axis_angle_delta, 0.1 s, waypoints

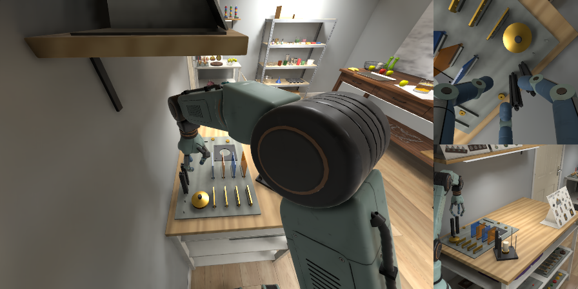R 456 263 210, 1 -1 -100, -13 99 -2, 39, tips 0 -27 146, 24 13 147, -24 14 147. Base. Head -5 41. Camera 57 203 657, 75 -6 -66, -8 -100 0

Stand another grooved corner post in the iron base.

position: -0.5 4.7 -1.1; rotation: 0.54 0.01 0.84 0.8; gripper: 3.8; thumb: 0.0 -0.1 0.0; index: 0.0 0.0 0.0; middle: 0.1 -0.1 0.0
base: 0.0 0.0 0.0
head: 0.4 0.0
